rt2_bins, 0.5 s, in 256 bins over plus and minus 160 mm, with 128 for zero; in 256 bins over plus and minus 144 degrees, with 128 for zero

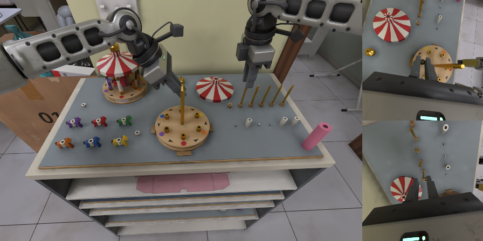R 554 -214 118, 0 -9 -100, -100 -2 0, 21. L 511 -13 119, 1 -57 -82, -100 -1 0, 12. Base. Head -2 48. Camera 119 -2 431, 67 -2 -74, -3 -100 0

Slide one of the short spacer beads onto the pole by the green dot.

0 127 128 125 128 128 128 207 128 128 92 128 128 128 255 128 128 128 128 128
